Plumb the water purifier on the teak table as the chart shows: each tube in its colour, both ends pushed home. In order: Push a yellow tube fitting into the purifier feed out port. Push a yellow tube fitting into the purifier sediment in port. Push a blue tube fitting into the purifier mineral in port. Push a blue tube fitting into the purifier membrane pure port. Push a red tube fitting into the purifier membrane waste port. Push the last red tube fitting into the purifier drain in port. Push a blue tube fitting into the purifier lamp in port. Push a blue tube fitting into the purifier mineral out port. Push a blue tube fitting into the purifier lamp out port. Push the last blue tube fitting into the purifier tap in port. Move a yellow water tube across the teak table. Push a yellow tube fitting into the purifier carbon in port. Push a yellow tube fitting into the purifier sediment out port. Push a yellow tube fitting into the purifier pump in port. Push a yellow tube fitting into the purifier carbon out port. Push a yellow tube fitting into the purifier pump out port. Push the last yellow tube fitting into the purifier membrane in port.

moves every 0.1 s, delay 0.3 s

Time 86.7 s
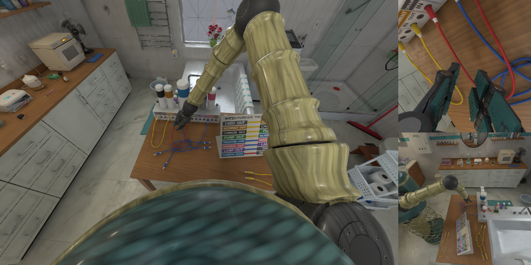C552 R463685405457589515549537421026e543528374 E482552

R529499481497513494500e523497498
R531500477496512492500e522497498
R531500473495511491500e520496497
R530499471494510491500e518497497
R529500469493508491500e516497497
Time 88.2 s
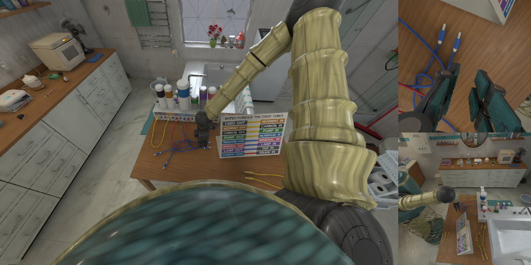C552 R504681366500600504515504401026e574526370 E482552

hold
hold
R499501501500500499512
R500506507
R501512515
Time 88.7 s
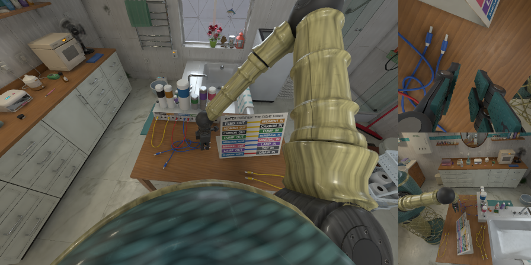C552 R506681363503600501514500401026e575526370 E482552

R502520523
R502526528
R502532526
R501533520
R501528511
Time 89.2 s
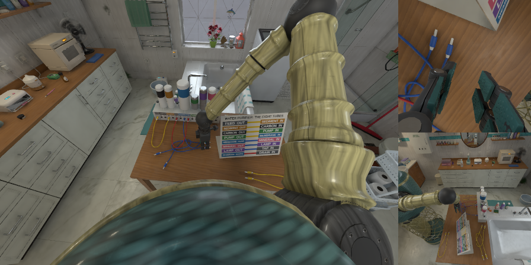C552 R507687371504600500514500401038e573533373 E482552

R501520504
R500510500
hold
hold
hold
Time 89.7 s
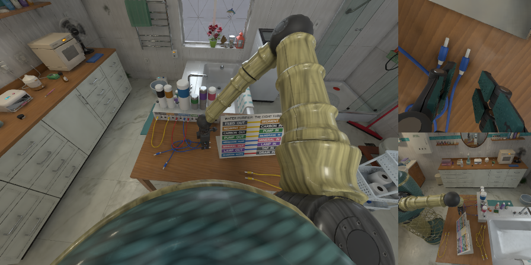C552 R507702378504600500514500401038e570543377 E482552

R498509502500501500488
R497518505
R498522503500501500500
R499520501
R500513499
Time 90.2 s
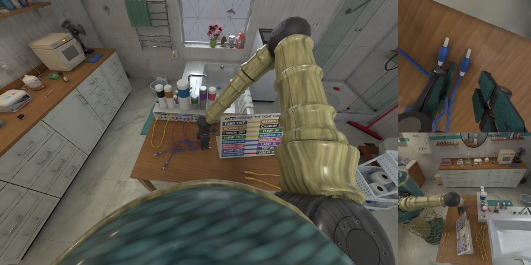C552 R507705379504600500513500401030e568547378 E482552

R500506499
hold
R499501500500500500474
hold
hold
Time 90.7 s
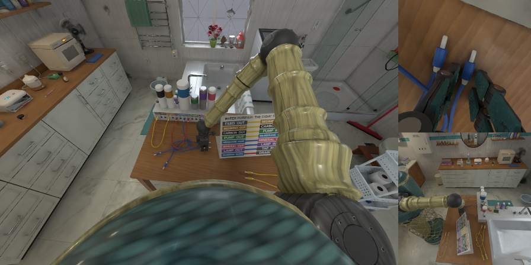C552 R506712380504600500512500401025e566552379 E482552

hold
R500501500
hold
hold
R499489500
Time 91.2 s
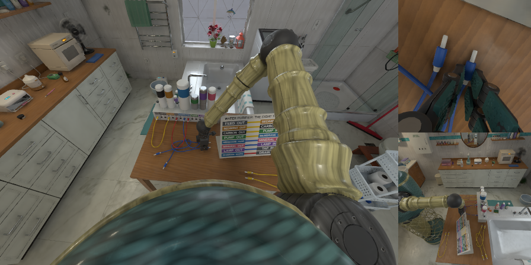C552 R506712380503600500512500401012e566552380 E482552

R498476499
R493462495
R488453490500500500500
R485448489500499500500
R484448489
R484448489499499500500
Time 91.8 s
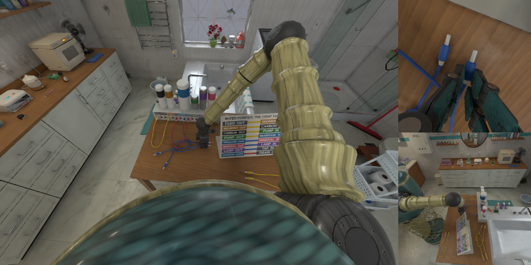C552 R504700378503600501512500401012e568540376 E482552

R484448489499498500500
R483447489
R484447489500498500500
R484447489
R484447489499499500500
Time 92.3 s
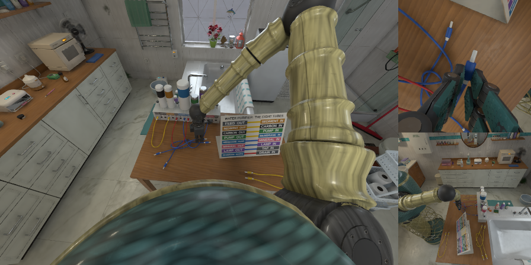C552 R496672372503600501515500401012e571520368 E482552

R483447489499498500500
R483447489
R483447489499498499500
R484448489
R484448489500499500500
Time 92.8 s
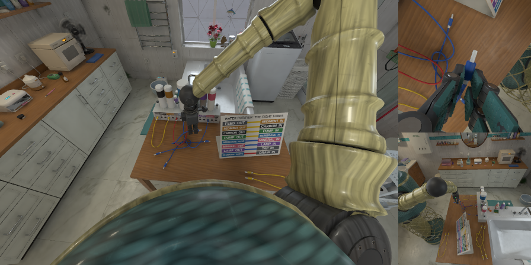C552 R488643366503600501518501402012e576504358 E482552

R484448489500498501500
R484447489
R485448490499498500500
R491449494499496500500
R499454498499494500500
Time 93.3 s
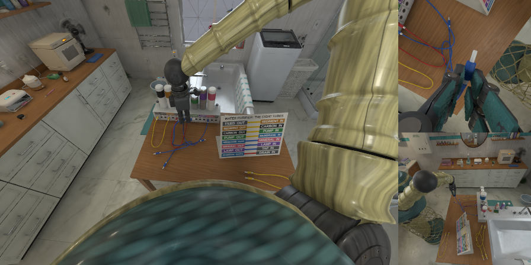C552 R480614360503600501521501402012e580492348 E482552

R502472500500495500500
R501491501500498500500
hold
hold
hold
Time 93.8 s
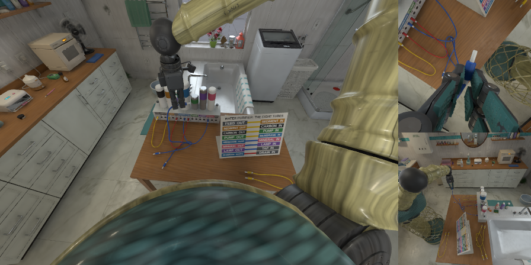C552 R477593358502600501528501404012e584488343 E482552

hold
R501500499
hold
R500500500
hold
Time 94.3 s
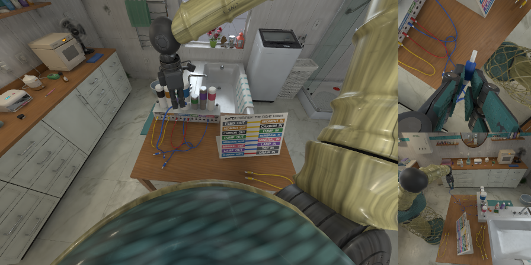C552 R477593358503600501528500404012e585488343 E482552

hold
hold
hold
hold
R518508511500495500500
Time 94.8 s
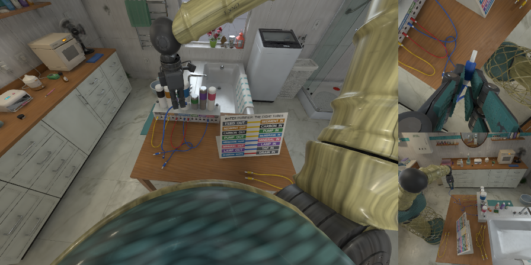C552 R477593358503600501528500404012e585488343 E482552

R536518522500489500500
R545524527500487500500
R544526526500488500500
R541526524500488500500
R540525523501488499500
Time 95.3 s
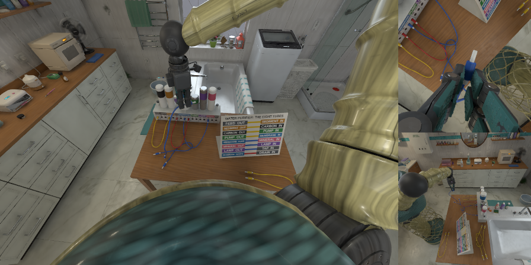C552 R487598364502600501538500408012e598496345 E482552

R541525524501488499500
R542527525500488499500
R540530526500488500500
R535532527501487500500
R528535528501486499500
